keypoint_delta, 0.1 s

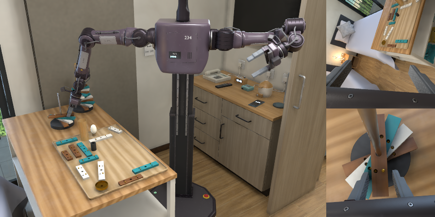R -616 873 1870, -41 91 -11, -27 0 96, 44. L 394 414 1362, -86 50 -10, 39 77 51, 110. Base. Camera 951, 0 41 91, 100 0 0

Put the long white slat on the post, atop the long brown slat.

R503494501 L500500500499500499499500499 B500500500
